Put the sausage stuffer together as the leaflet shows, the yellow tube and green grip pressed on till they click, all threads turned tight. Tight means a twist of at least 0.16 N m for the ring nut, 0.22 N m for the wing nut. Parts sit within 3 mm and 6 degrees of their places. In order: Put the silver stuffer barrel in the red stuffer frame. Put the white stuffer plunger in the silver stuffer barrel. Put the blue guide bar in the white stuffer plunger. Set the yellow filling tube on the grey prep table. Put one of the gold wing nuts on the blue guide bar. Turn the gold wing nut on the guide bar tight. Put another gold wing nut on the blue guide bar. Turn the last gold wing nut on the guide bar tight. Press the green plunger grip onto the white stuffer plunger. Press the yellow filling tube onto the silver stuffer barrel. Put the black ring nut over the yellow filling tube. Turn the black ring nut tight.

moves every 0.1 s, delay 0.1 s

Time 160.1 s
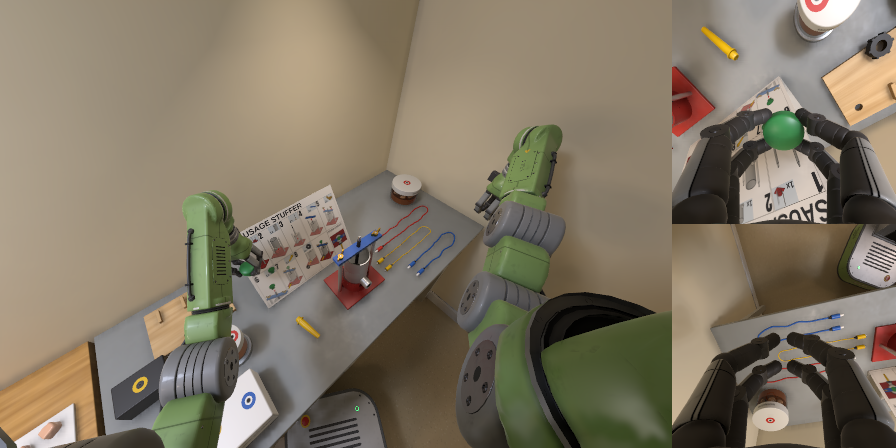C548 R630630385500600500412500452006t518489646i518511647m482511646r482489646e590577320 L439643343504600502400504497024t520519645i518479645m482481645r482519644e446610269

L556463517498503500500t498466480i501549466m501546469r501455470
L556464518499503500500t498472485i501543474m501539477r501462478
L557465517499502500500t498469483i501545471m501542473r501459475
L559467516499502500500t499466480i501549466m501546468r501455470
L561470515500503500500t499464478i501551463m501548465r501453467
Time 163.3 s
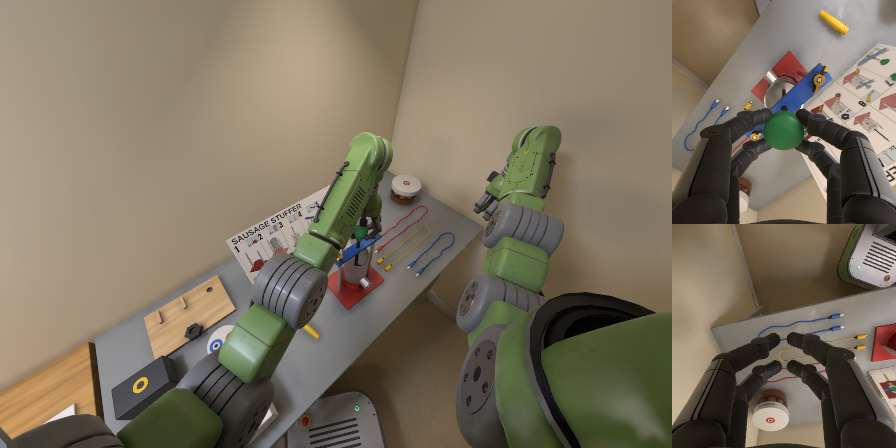C548 R630631385500600500412500452006t518489646i518511647m482511646r482489646e589578319 L521623358500600500401500513025t519520645i518479645m482481645r482519645e484583294

Re501499502 L499504498i502539477m502536480r502465481e500498501
L499504498i502539477m502536480r502465481e500500502
L499505498i502539478m502536480r503465481e500503502
L499504498i502539478m503536480r503465481e500503502
L499504498i502539478m503536480r503465481e500502501
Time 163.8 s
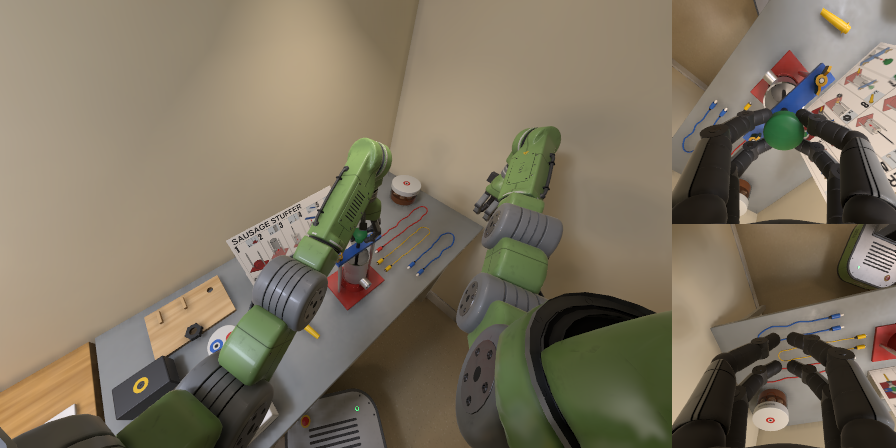C548 R630632385500600500412500452006t518489646i518511647m482511646r482489646e589578319 L521626358500600500401500513025t519520645i518479645m482481645r482519645e484584293

L499503498i503539477m503536480r503465481
L498503498t498472486i502541475m503538478r503463479
L499504498t498468483i502545470m502542473r502458474
L499506498t499465480i502549465m502546468r502454469
L499507498t499464478i502550462m502548465r502453466
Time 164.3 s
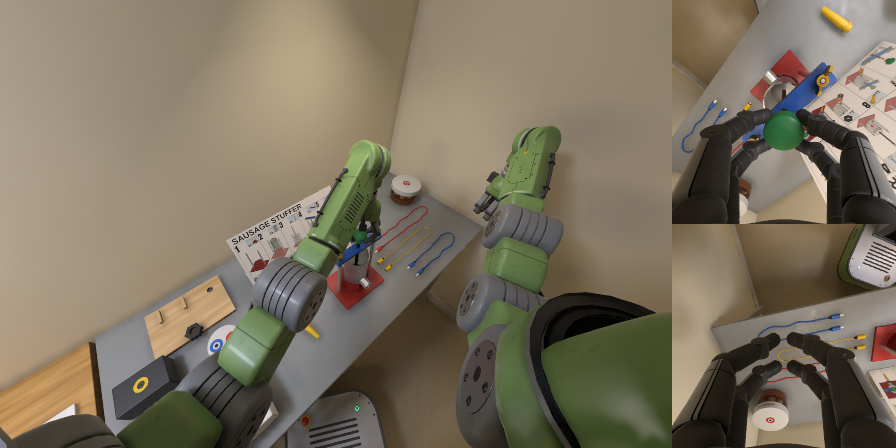C548 R630631385500600500412500452006t518489646i518511647m482511646r482489646e589578320 L521627359500600500401500513024t519520645i518479645m482481645r482519645e484585293

L499508498i502550463m502548466r502453467
L499509498499500500500i502550463m502547466r502453467
L499510498t498464479i502550463m502547466r502453467
L498511498i502550463m502547466r502453467
L498512498t499464478i500550465m500548466r500453466
L499513498
hold
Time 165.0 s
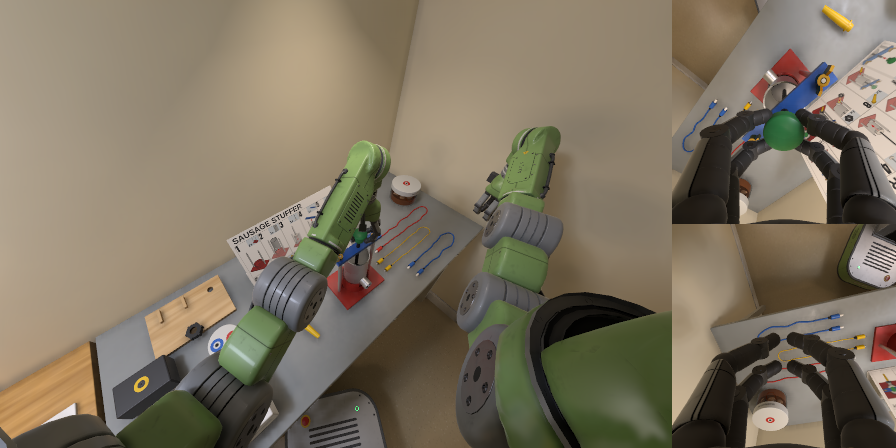C548 R630631386500600500412500452006t518489646i518511647m482511646r482489646e589578320 L521627360501600501401501513024t519519645i518479645m482481644r482519644e484585294

hold
hold
hold
L499505497t499480491i500530487m500528487r500472487
L499499497t500499500i500501500m500501500r500499500
Lt500501500i500499500m500499500r500501500
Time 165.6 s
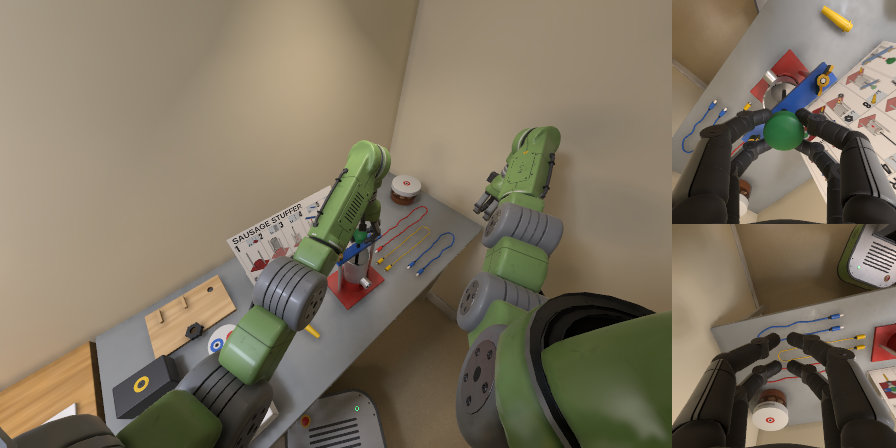C548 R630631386500600500412500452006t518489646i518511647m482511646r482489646e590578320 L521627359500600500401500513025t520520645i518479645m482481645r482519645e484585294

L499499497t500501500i500499500m500499500
Lt500501500i500499500m500499500r500500499
L499498497t500502500i500499500m500498500r500501500
L499491497t499507501i500494501m500492501r500507501
L499483497t499509501i500492501m500490501r500509502
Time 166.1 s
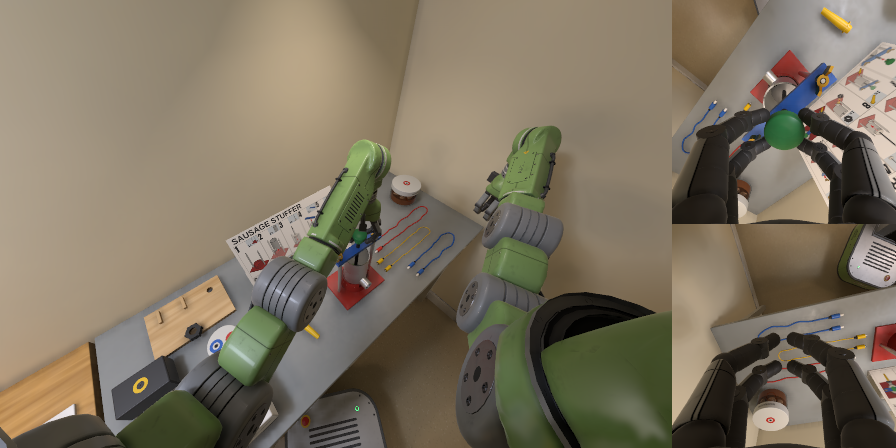C548 R630631385500600500412500452006t518489646i518511647m482511646r482489646e589578319 L521626358500600500401500513032t520524645i518476645m482477645r482523645e484584293

L499480496500499500500t499506501i500494501m500493501
L498482492500498500500t499498501i500503501m500502501r500499501
L497489482501496501500r500496500
L496497472501493501500t500495500i500505500m500505500r500495500
L495506462501491501500t500498499m500502499r500498499
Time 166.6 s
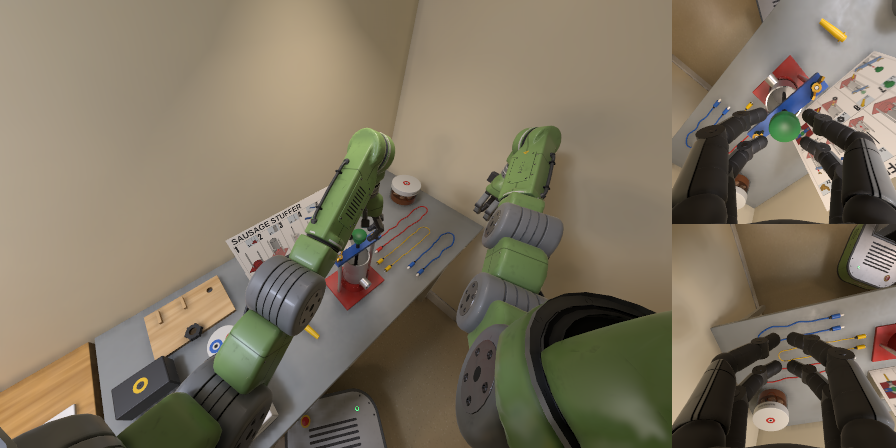C548 R630631385500600500412500452006t518489646i518511647m482511646r482489646e589578319 L520619353500600501400500509037t518527647i518474647m482473647r482527647e483580290

L493513456501488502500t500489497i500516495m500515496r500485496
L487524453501483503500t500498500i500502500m500502500r500498500
L481533454501478502500t500493499i500511497m500510498r500490498
L474541461502474502500t500504501i500493502m500495502r500505502
L468547467502472502500t500503501i500494501
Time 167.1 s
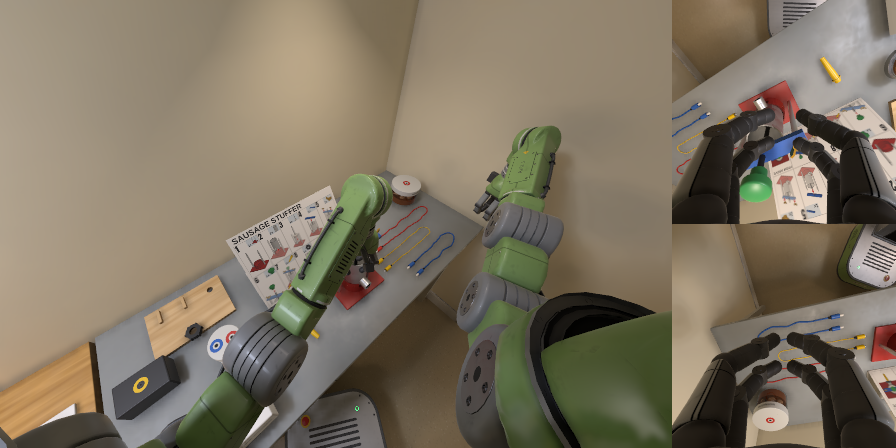C548 R630631385499600500412500452006t518489646i518511647m482511646r482489646e589578320 L514630332497600504402497479019t519519646i518484645m482483645r482518645e476593272

L466550472502473501500
L465551475502476501500e476536469
L465551478501479501500
Re500499501 L466550479501482500500e477529470
L468548480501485500500
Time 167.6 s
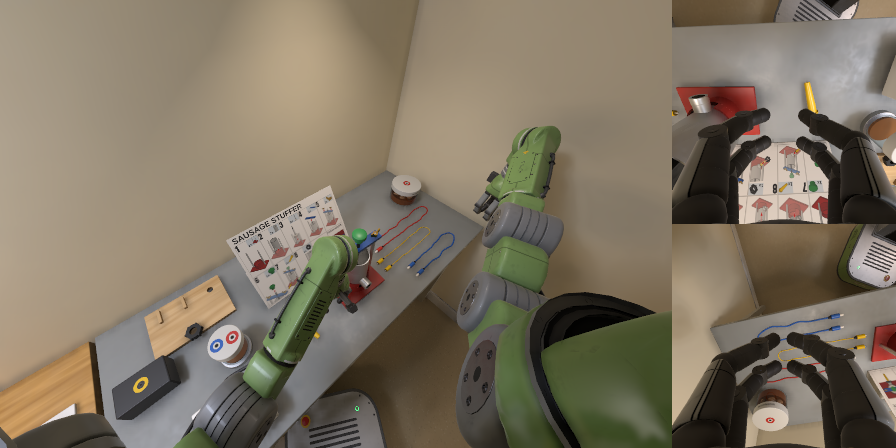C548 R630631385500600500412500452006t518489646i518511647m482511646r482489646e589578320 L496656319493600505421498438031t519523647i518477646m482477647r482523647e463615254

L471544482501487500500
L475536486501490499500
L480529489501492499500
L485521492501494500500
L490515494500496500500
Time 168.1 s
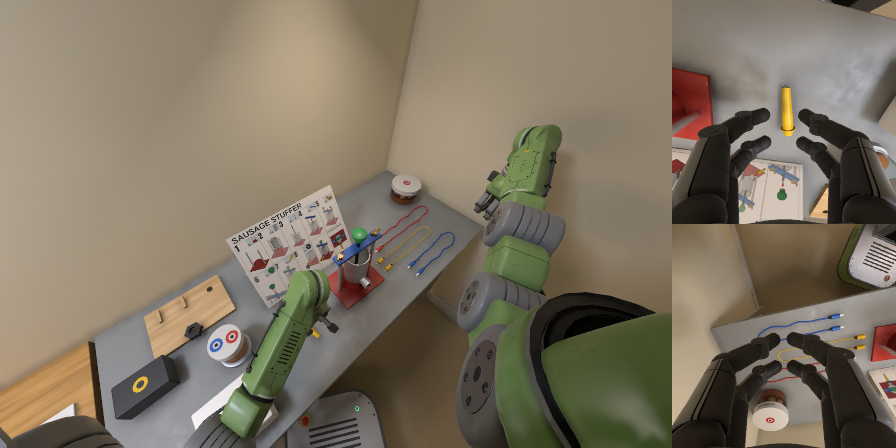C548 R630630385500600500412500452006t518489646i518511647m482511646r482489646e590577320 L483676312494600506435500424031t519523647i518476646m482477647r482523647e454627241

L494507496
hold
hold
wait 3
L500500500
hold
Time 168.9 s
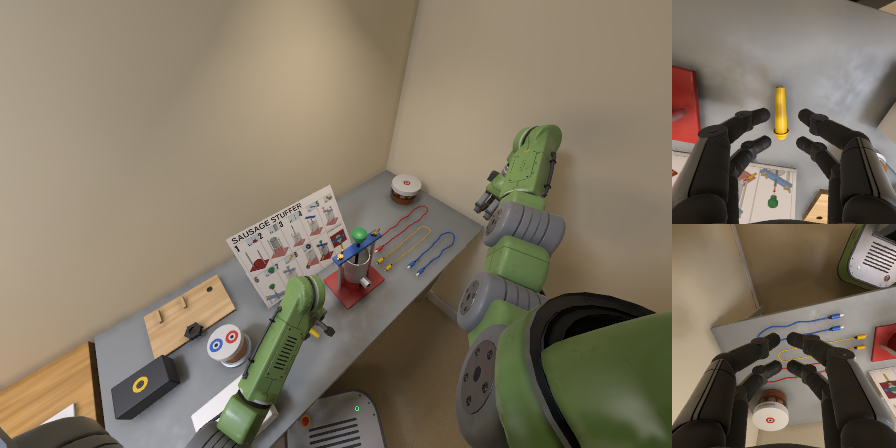C548 R630631385500600500412500452006t518489646i518511647m482511646r482489646e590577320 L481679311493600505437500422031t519523647i518476646m482477647r482523647e452628239

hold
hold
L500508500501499500500
L501516500501498500500
L501523500500497500500
L501526501500497500500
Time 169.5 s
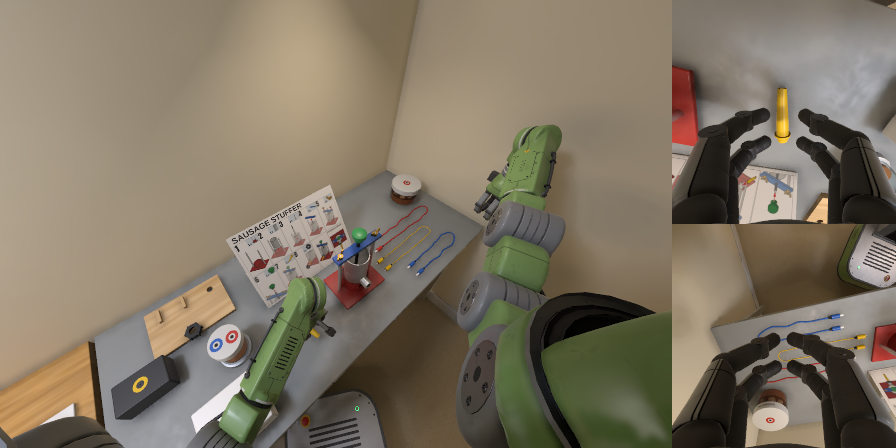C548 R630631385500600500412500452006t518489646i518511647m482511646r482489646e589577320 L482682312493600506438500422031t519523647i518476646m482477647r482523647e453630239

L500524501
L499520499e500502500
L499516498
L499514498t500497500i500502500m500503500r500497500
L499508499t500495500i500504500m500505500r500495500
